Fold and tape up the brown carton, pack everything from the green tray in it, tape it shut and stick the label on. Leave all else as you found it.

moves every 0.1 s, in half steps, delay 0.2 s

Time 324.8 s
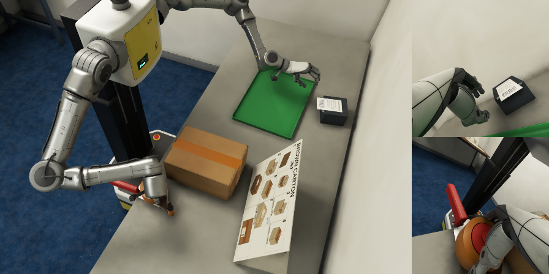C553 R446794405500600499469500595104t508484630i526614634m506606636r489605631e373728385 L627769531558581489421559515040t514477634i525421635m507421635r489421631e538711612

R495446493500528500500t498536505e474476498
R491450484500542498500t498537505i496469506
R490464473500546500500t498537505
R490478465500544500500t498537505m500484500
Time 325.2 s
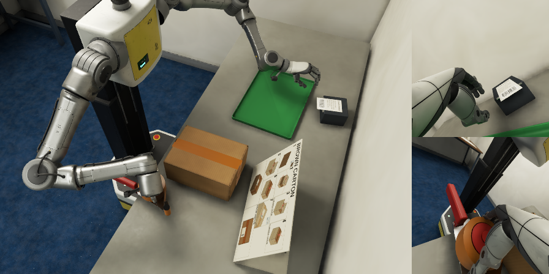C553 R445785404500600500483500599104t508483630i527616633m506607636r489605631e369724384 L627769531558581489421559515040t514477634i525421635m507421635r489421631e538711612

R490490463500544500500t498537505
R488496462500544500500t498537505
R487498466500544500500t498537505
R489500467500544500500t498537505
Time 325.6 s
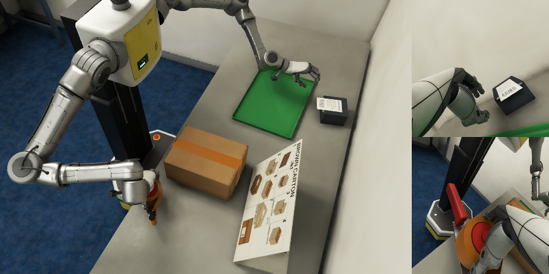C553 R443781396500600500518500598104t508483630i527617633m506608636r489606631e360719387 L627769531558581489421559515040t514477634i525421635m507421635r489421631e538711612

R491500467498544500500t498537505
R491500467498544500500t498536505
R491500469500544500500t498536505i496467506
R493498470500544500500t498536505e477514530
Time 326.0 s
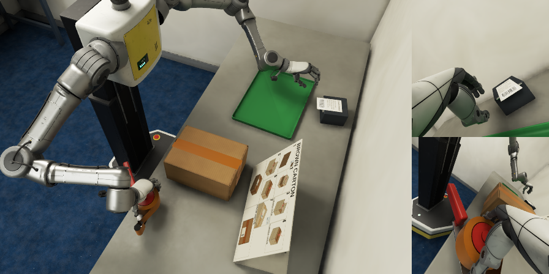C553 R441782388500600500550500587104t508483630i527617633m506608636r489606631e352719392 L627769531558581489421559515040t514477634i525421635m507421635r489421631e538711612

R495496470498544500500t498536505
R495494470498544500500t498536505
R494492472500544500500t498535505
R494488472500544500500t498535505
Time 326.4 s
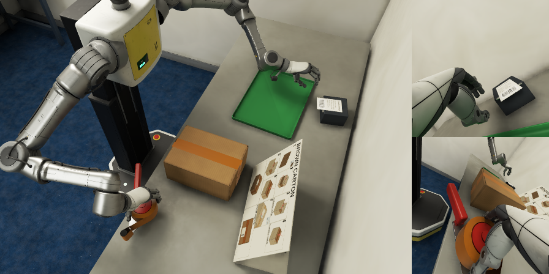C553 R440782381500600500576500565104t508483630i526617633m506608636r489606631e346721399 L627769531558581489421559515040t514477634i525421635m507421635r489421631e538711612

R496488472498544500500t498535505
R498486471498544500500t498535505m501483500
R500486473500544500500t498535505
R502482472498544500500t498535505
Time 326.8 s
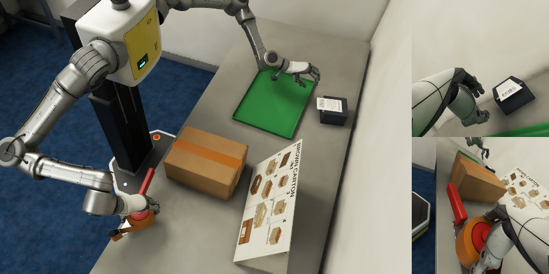C553 R439781374500600500594500535104t508483630i526617633m506608636r489606631e342723404 L627769531558581489421559515040t514477634i525421635m507421635r489421631e538711612

R502482472498544500500t498534505i496465507m500483500
R504484472500544500500t498534505
R508484475500544500500t498534505i496466506e514538518
R514486474498542500500t498534505
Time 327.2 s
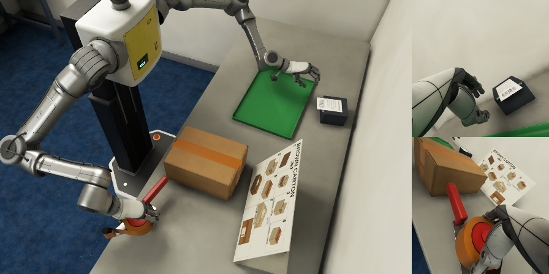C553 R440778367500600500600500501104t508483630i526616634m507608636r489606631e340727409 L627769531558581489421559515040t514477634i525421635m507421635r489421631e538711612

R518490475498544500500t498534505
R521494478500544502500t498533505
R525500481500544500500t498533505
R528508484498544500500t498533505i496465506
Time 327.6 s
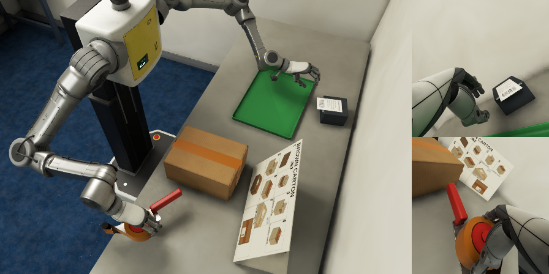C553 R443776361500600500595500468104t508483630i526617633m507608636r489606631e344735413 L627769531558581489421559515040t514477634i525421635m507421635r489421631e538711612

R529514488498544502500t498533505
R527520490498544502500t498533505i496464506
R526526494500544500500t498533505
R523532497500544500500t498532505
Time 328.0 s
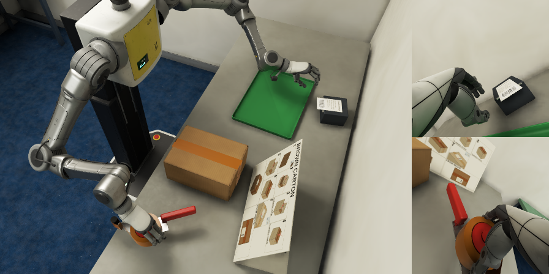C553 R449779357500600500578500438104t508483630i526617633m507608636r489606631e354747416 L627769531558581489421559515040t514477634i525421635m507421635r489421631e538711612

R519536498498542502500t498532505
R512536501498536502500t498532505
R506534501500528500500t498532505
R502528502500518500500t498532505
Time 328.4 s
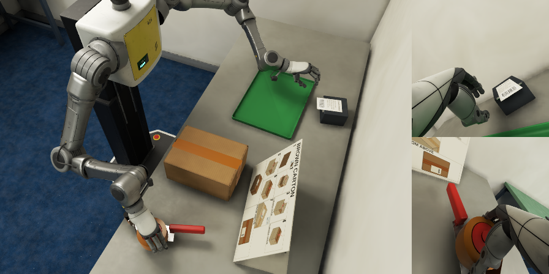C553 R454787356500600500554500416104t508483630i526617633m507608636r489606631e368759423 L627769531558581489421559515040t514477634i525421635m507421635r489421631e538711612

R502522502t497531505
R500514502t497531505i496463506
R498504502t497531505
R498500502500500500500t497531505
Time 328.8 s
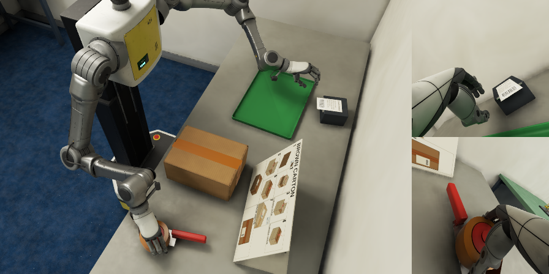C553 R454793356500600500544500410104t508483630i526617633m507608636r489606631e373764429 L627769531558581489421559515040t514477634i525421635m507421635r489421631e538711612

Rt497531505
Rt497531504
R498500502t498515503i497482505m500491500
Rt500499500i500501500m500499500
R498498500m500501500r500501500
Rt500500499r500501500
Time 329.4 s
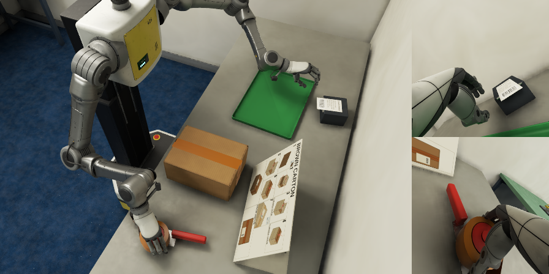C553 R454794356499600501544501410104t508483630i526618633m506608636r489606631e374764429 L627769531558581489421559515040t514477634i525421635m507421635r489421631e538711612

R498496502t500502500i500500499m500500501r500502500
R498494502i500501499m500501500
R498486502t500497497i500506496m500505498r500505500
R498472502t500495496i499510493m500512494r500511497
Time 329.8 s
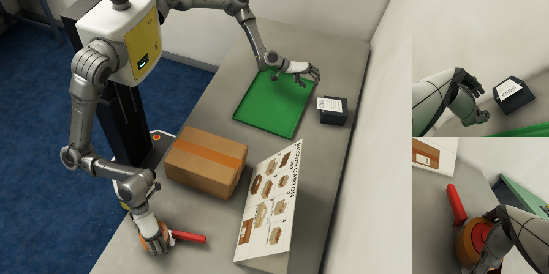C553 R454793356500600500544500410104t508480629i526617633m506610636r489607631e374764429 L627769531558581489421559515040t514477634i525421635m507421635r489421631e538711612

R500458500t499495497i499511492m500513493r500513495
R500448500t500498500i499504496r500511494
R500442502t500499499i499500499r500507496
R498436500
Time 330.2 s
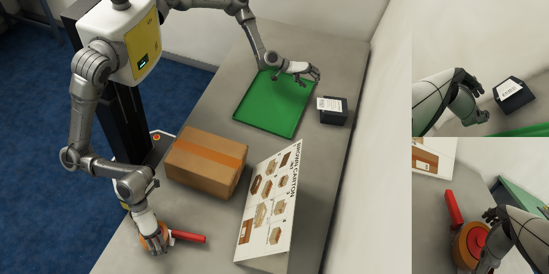C553 R454787356500600500544500410104t507478627i525626627m506622630r489620627e374763427 L627769531558581489421559515040t514477634i525421635m507421635r489421631e538711612

R498448500t500501500r500502499
R498474502
hold
hold
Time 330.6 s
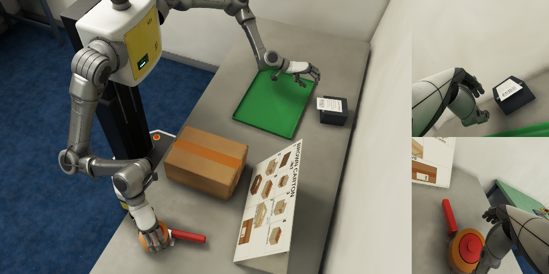C553 R454775356500600500544500410104t508479627i525625627m506624628r489625624e375761422 L627769531558581489421559515040t514477634i525421635m507421635r489421631e538711612

R533462518500482502500t500502501i500499501m500498501r500498501
R566428536501464504500t501505503i500495503m500495503r500494504
R583428548503454507500t501509505i500492505m500492505r500491505
R590444554502452509500t501509505i500490506m500490505r500490506
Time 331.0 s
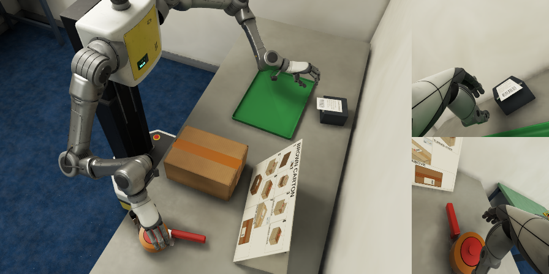C553 R459770358499600500552500415104t508479627i525624628m506623629r489624625e376760419 L627769531558581489421559515040t514477634i525421635m507421635r489421631e538711612

R592454556502450509500t501505503i500490506m500489504r500490504
R588460555503450507500t500499499i500489503m500489502r500489502
R584466554503450505500t500499499i500489501m500490500r500489500
R582468554503450505500t500503501i500491500m500490500r500490500
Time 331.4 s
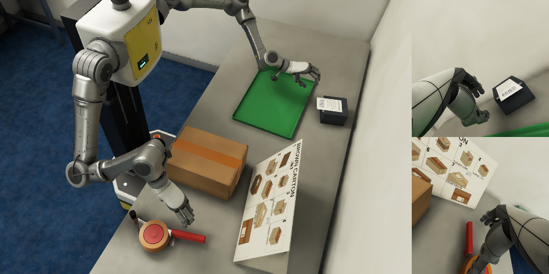C553 R478759370492600499579506438104t508488632i525612635m506610635r489611631e388755404 L627770531558581489421559515040t514477634i525421635m507421635r489421631e538711612

R580472555503450507500t501507502i500492500m500490500r500490500
R577474557503450507500t501509502i500494500m500495500r500495500
R577476557503450507500t501509501i500494500m500495500r500495500e572462463
R575476558503450505500t501508500i500495500e571452459
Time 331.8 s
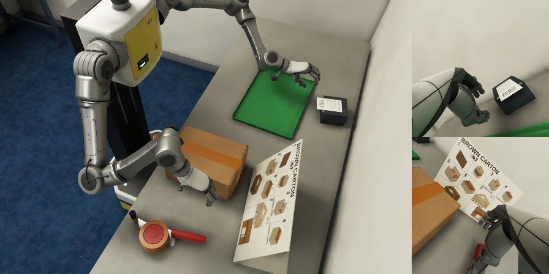C553 R496753381487599497595512471090t509492633i524599635m506597635r489597631e404749394 L627769531558581489421559515040t514477634i525421635m507421635r489421631e538711612

R574476560503450505500t501509500e579456469
R574474560503450505500t501505500e591466486
R580470563503450505500t501506500e600462492
R581470566503450507500i500498500m500499500e596442483
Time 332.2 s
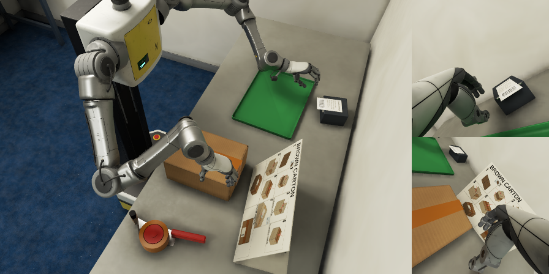C553 R512748393483598492598517508075t511503634i524594635m506594635r489594631e420740386 L627769531558581489421559515040t514477634i525421635m507421635r489421631e538711612

R585466569503452507500t500509500i500495500m500497500e603436491
R587462569503452505500t500501500i500501500m501500500e612448513
R590460572503454505500m500501500
R594464573503460505500
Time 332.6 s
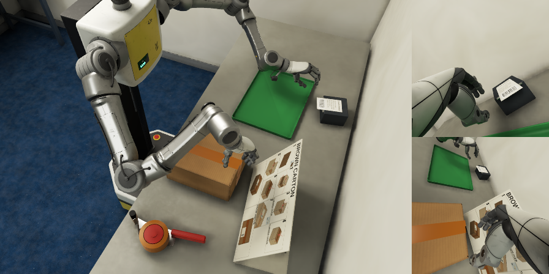C553 R528742405481597488589522539067t512509634i524591635m506593635r489594631e441729384 L627769531558581489421559515040t514477634i525421635m507421635r489421631e538711612

R595482571502476500500
R586500565
R550504540500500498500
R513500513500500498500
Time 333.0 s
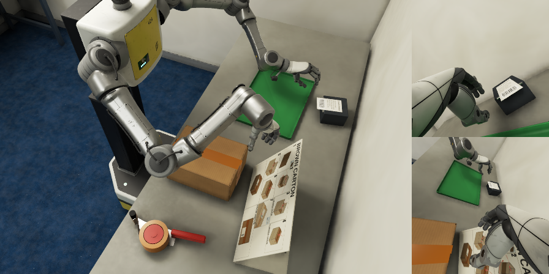C553 R552736423481597484573525563069t512508634i524594635m506594635r489594631e466719392 L627770531558581489421559515040t514477634i525421635m507421635r489421631e538711612

hold
hold
hold
hold
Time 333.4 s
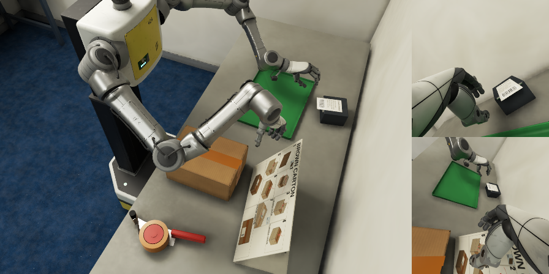C553 R556737426481597484573525563070t512508634i524594635m506594635r489594631e472718397 L627769531558581489421559515040t514477634i525421635m507421635r489421631e538711612

B503503500
B512512499
B522523499
B528530499
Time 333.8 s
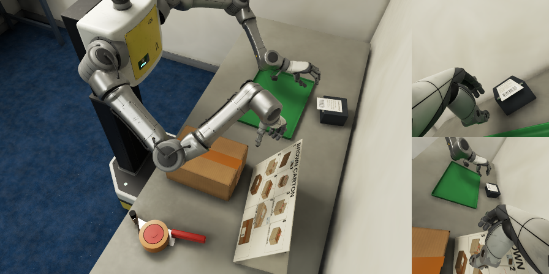C553 R556737426482597484574524563070t512508634i524594635m506594635r489594631e472718397 L627769531558581489421559515040t514477634i525421635m507421635r489421631e538711612

B528530499
B521523499
B510511500
hold
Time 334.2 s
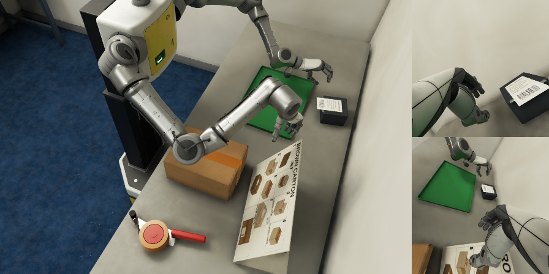C553 R574737433481597484574525563070t512508634i524594635m506594635r489594631e487718403 L645771537557581488420558515040t514477634i525421635m507421635r489421631e553711617

hold
hold
hold
hold
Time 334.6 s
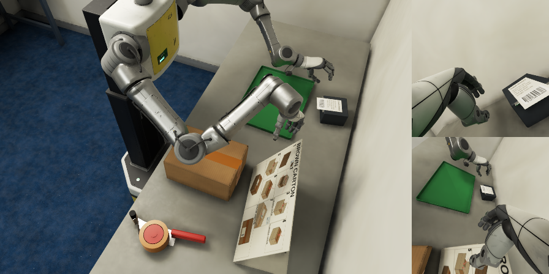C553 R572736432482597484574524563070t512508634i524594635m506594635r489594631e489718403 L644768537558580489421559515040t514477634i525421635m507421635r489421631e557710620

hold
hold
hold
hold
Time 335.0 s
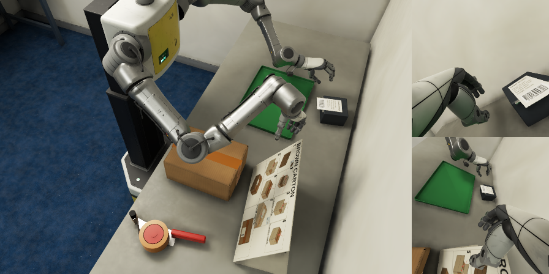C553 R575737434481597484574525563070t512508634i524594635m506594635r489594631e490718404 L646770538558581488420559515040t514477634i525421635m507421635r489421631e557711619

E501500
E514498
E540494
E573489
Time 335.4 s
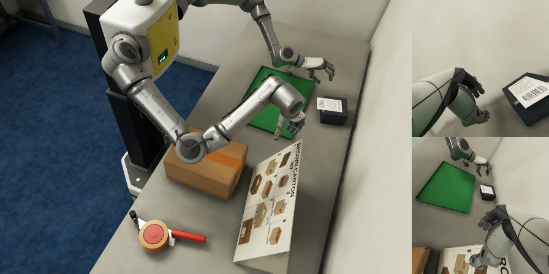C553 R574737433481597484574524563070t512508634i524594635m506594635r489594631e490718404 L646770538558581489421559515040t514477634i525421635m507421635r489421631e557711619

E605484
E628481
E639479
E637479
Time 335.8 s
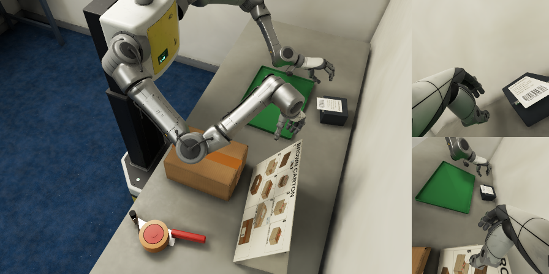C553 R574737433481597484574524563070t512508634i524594635m506594635r489594631e490718404 L646769538558581489421559515040t514477634i525421635m507421635r489421631e557711619

E622482
E596486
E561491
hold
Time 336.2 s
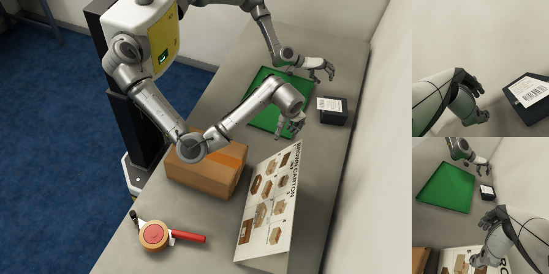C553 R574737433481597484574524563070t512508634i524594635m506594635r489594631e490718404 L646770538558581489421559515040t514477634i525421635m507421635r489421631e557711619

hold
hold
hold
hold
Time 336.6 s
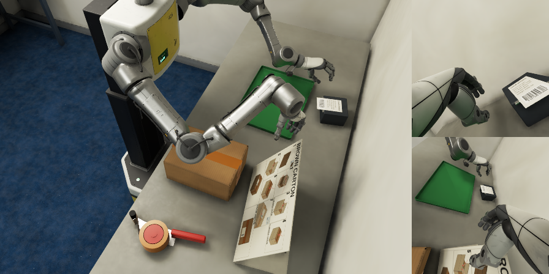C553 R574737433481597484574524563070t512508634i524594635m506594635r489594631e490718404 L646770538558581489421559515040t514477634i525421635m507421635r489421631e557711619

hold
L473492466m500501500r500501500
L451488435r500503500
L441488422t501491499i500505499m500503499e513518459
L441490420502502499500t500499500i500501500m500502500r500501500e515516454
L445498422t500499500m500501500r500501500e512526448
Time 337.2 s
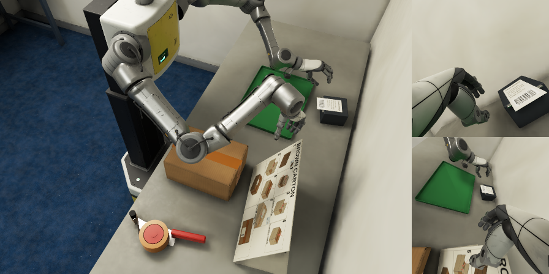C553 R574737433481597484574524563070t512508634i524594635m506594635r489594631e490718404 L641769531558581488421559515040t514477634i525421635m507422635r489422631e557713617

L456508430t501489498i499506499m500504499e507532448
L477528452t500501500i500501500m500501500e503532453
L497544476t500498500i500501500m500501500e498530465
L506546492t499506501i501498501m500498501e494526475
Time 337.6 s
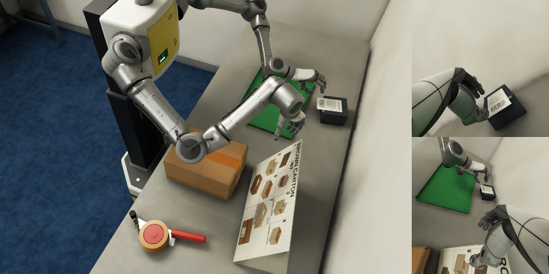C553 R574737433481597484574524563070t512508634i524594635m506594635r489594631e490718404 L630769515558581489421559516031t515472633i525425635m507425635r489424631e560717607

L508536498e496520480
L510528499
L516522497
L522512496
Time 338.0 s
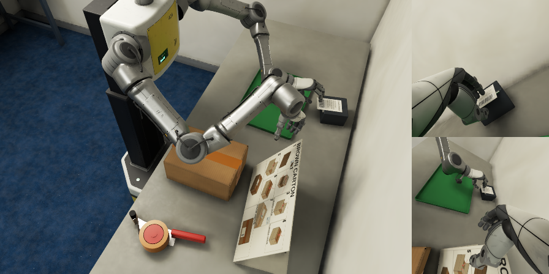C553 R574737433481597484574524563070t512508634i524594635m506594635r489594631e490718404 L630777512558581489421559516031t515472634i525425635m507425635r489424631e559723602

L524504495
L516498497
hold
hold
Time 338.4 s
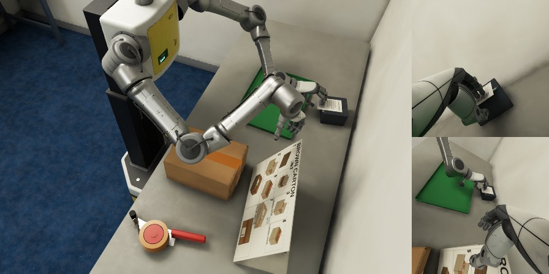C553 R574737433481597484574524563070t512508634i524594635m506594635r489594631e490718404 L635782511558581489421559516033t515474634i525425635m507424636r489424631e559725598

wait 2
Lt500499501i500502500m500502500r500502500
Lt501496501i500505500m500505500r500505500
Lt501495500i500505500m500506500r500505500
Lt501494500i500505500m500506500r500505500
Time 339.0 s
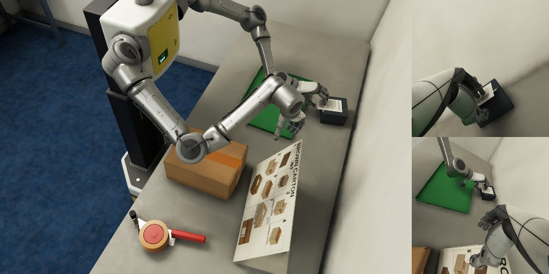C553 R574737433481597484574524563070t512508634i524594635m506594635r489594631e490718404 L636782511558581489421559516033t515474634i525425635m507425636r489425631e559725598

Lt501495500i500505500m500506500r500505500
Lt501496500i500506500m500501500r500505500
Lt501495500i500506500m500500499r500505500
Lt501495500i500506500r500505500
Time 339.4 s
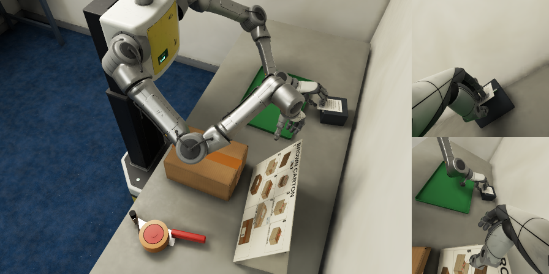C553 R574737433481597484574524563070t512508634i524594635m506594635r489594631e490718404 L636782511558581489421559516020t516467635i525432636m507430636r489431631e559725598

Lt501495500i499501500r500505500
Lt501495500i499500499r500505500
Lr500505500
Lt501492497i499509498m500502499r500502499
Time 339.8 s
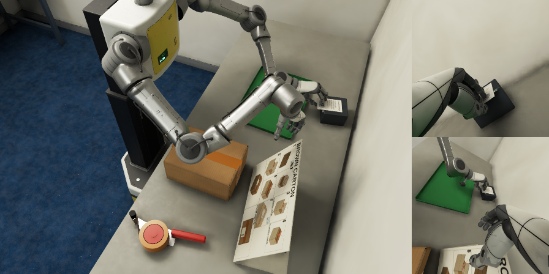C553 R574737433481597484574524563070t512508634i524594635m506594635r489594631e490718404 L636781511558581489421559516015t516463635i526435637m507431635r489438631e559725598

L500498500t501492497r500502499
L502486499t501492497
L504472499t501493498
L505460496t500493498e513476500
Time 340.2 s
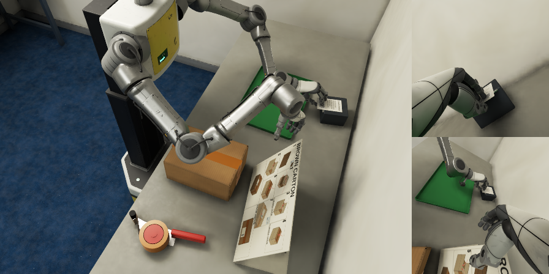C553 R574737433481597484574524563070t512508634i524594635m506594635r489594631e490718404 L636781511558581489421559516011t517461634i525436636m507432635r489440631e559724598

L503458497t500494498m500501500
L501452498t499495499i500504499r500501500
L503444497t499494498i500505498m500502500
L505428496t499495498i499505498e516462506
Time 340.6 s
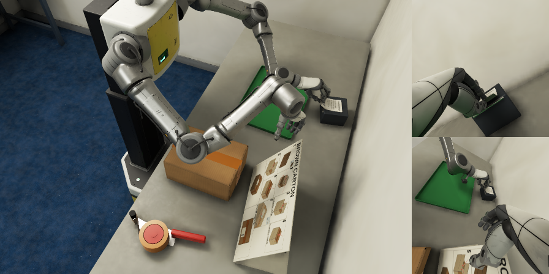C553 R574737433481597484574524563070t512508634i524594635m506594635r489594631e490718404 L637774510558581489421559516003t518456633i524441635m507433634r489441631e561720600

L507410496t499494498i499505498m500502500r500501500e519452507
L502396493499502496500t499493497i499506498m500502499e517450509
L489394484497508490500t499492497m500502499r500502499e514454511
L461418460494514481500t499491497i499508497m500503499e506484498
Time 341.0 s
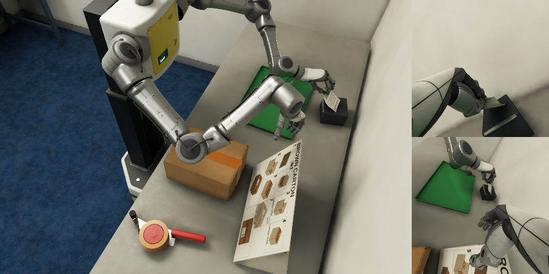C553 R574737433481597484574524563070t512508634i524594635m506594635r489594631e490718404 L639759510558581488421559516000t518454632i524443635m507434634r489442631e564712602

L433450437489518472500t499490496e499520482
L416480423488522468500t499489496i498509497e493544471
L411500418488524468500t499488495i497510496m499503499e490552466
L408510421488524468500t499487495m499504499e489554457
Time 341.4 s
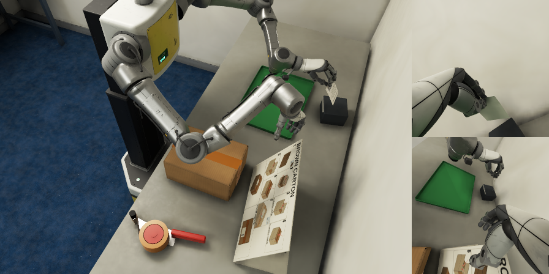C553 R574737433481597484574524563070t512508634i524594635m506594635r489594631e490718404 L632741501567572479431570520000t518453632i525443635m507436634r489444630e565708603

L404510424489520472500t499485494i498511495e490550451
L400506425493514483500t499484493i498512495e489546443
L399496428t499483493i498513495m500504498r500501500e491542434
L398488430499502498500t499482492i497513494e489540428
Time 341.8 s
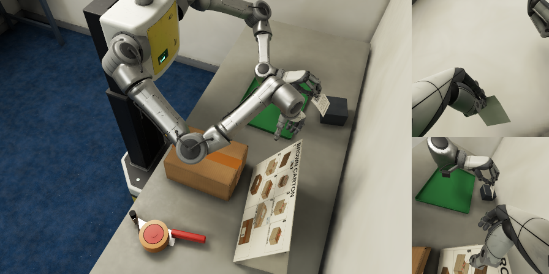C553 R574737433481597484574524563070t512508634i524594635m506594635r489594631e490718404 L613741484576553463452585523000t518453632i524443635m506437634r489444630e563719595

L396484433t499481492i497514494m500505498e487536420
L398486437t499480491i497515493r500501500e482536420
L404492443t499480491i497516493m500505498e477536423
L440496466t499479490i496517492m500506497r500502499e484522453
